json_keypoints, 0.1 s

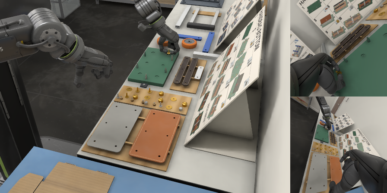R 457 -206 206, 0 0 -100, 57 82 0, 39, tips 12 4 96, 13 75 97, 5 37 62, -8 34 55, -18 33 50. L 513 294 19, -1 0 -100, -100 0 1, 3, tips 15 -27 90, 16 -49 91, 5 -37 54, -8 -35 48, -18 -34 44. Base. Camera 794 -787 663, -27 75 -61, 95 32 -2
{"right": {"points": [456.8, -206.9, 325.7, 439.8, -230.5, 205.7, 473.7, -182.3, 205.8], "thumb": [12.4, 4.3, 96.2], "index": [12.7, 74.8, 97.0], "middle": [5.3, 36.8, 62.5], "ring": [-8.4, 33.5, 55.2], "little": [-18.2, 32.8, 49.8]}, "left": {"points": [513.9, 294.1, 138.7, 501.5, 293.8, 18.8, 524.8, 293.7, 18.7], "thumb": [15.0, -27.4, 90.4], "index": [15.7, -49.2, 91.4], "middle": [5.4, -37.5, 53.8], "ring": [-8.0, -35.1, 48.4], "little": [-18.2, -34.1, 44.2]}, "base": [0.0, 0.0, 0.000]}

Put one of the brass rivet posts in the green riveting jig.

{"right": {"points": [456.6, -207.0, 325.9, 439.6, -230.5, 205.7, 473.5, -182.2, 206.0], "thumb": [12.1, 4.3, 96.4], "index": [12.5, 74.5, 97.3], "middle": [5.3, 36.8, 62.6], "ring": [-8.4, 33.7, 55.0], "little": [-18.0, 33.0, 49.5]}, "left": {"points": [514.8, 292.7, 139.3, 504.0, 292.5, 19.3, 524.0, 292.4, 19.2], "thumb": [15.5, -31.4, 88.9], "index": [16.3, -45.1, 89.4], "middle": [5.5, -37.5, 53.7], "ring": [-8.1, -34.4, 49.1], "little": [-18.0, -34.1, 44.2]}}
